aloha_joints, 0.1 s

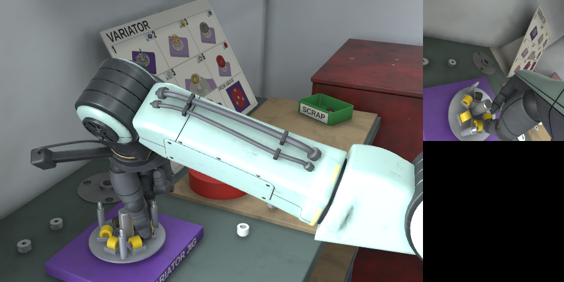R joints -9 15 91 -36 -94 57, 612 -28 863, -10 -6 -99, 55 -83 -1, 6, tips 19 39 149, 21 75 150, 8 54 76, -13 52 68. Torso joints 706. Camera 238 451 1278, 44 -79 -43, -88 -48 0
[-0.163, 0.256, 1.592, -0.623, -1.639, 0.997, 0.05, 0.019, 0.039, 0.149, 0.021, 0.075, 0.150, 0.008, 0.054, 0.076, -0.013, 0.052, 0.068, 0.706]

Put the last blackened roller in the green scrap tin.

[-0.164, 0.264, 1.615, -0.625, -1.664, 0.980, 0.06, 0.019, 0.040, 0.149, 0.021, 0.074, 0.150, 0.008, 0.054, 0.076, -0.013, 0.051, 0.068, 0.706]
